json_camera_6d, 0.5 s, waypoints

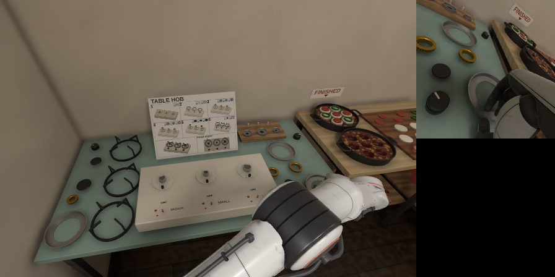R 478 260 844, 1 75 67, 38 -62 69, 4, tips 24 48 155, 25 86 157, 9 61 103, -14 59 91, -31 57 81. Base. Camera 762, 0 -74 -67
{"arm": {"position": [0.478, 0.260, 0.844], "rotation": [-0.923, -0.251, 0.291, 0.385, -0.617, 0.687], "gripper": 0.004, "thumb": [0.024, 0.048, 0.155], "index": [0.025, 0.086, 0.157], "middle": [0.009, 0.061, 0.103], "ring": [-0.014, 0.059, 0.091], "little": [-0.031, 0.057, 0.081]}, "base": [0.000, 0.000, 0.000]}

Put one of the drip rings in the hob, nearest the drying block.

{"arm": {"position": [0.478, 0.262, 0.846], "rotation": [-0.923, -0.251, 0.291, 0.385, -0.617, 0.687], "gripper": 0.004, "thumb": [0.024, 0.047, 0.155], "index": [0.025, 0.086, 0.157], "middle": [0.009, 0.062, 0.106], "ring": [-0.014, 0.057, 0.094], "little": [-0.030, 0.056, 0.084]}, "base": [0.000, 0.000, 0.000]}
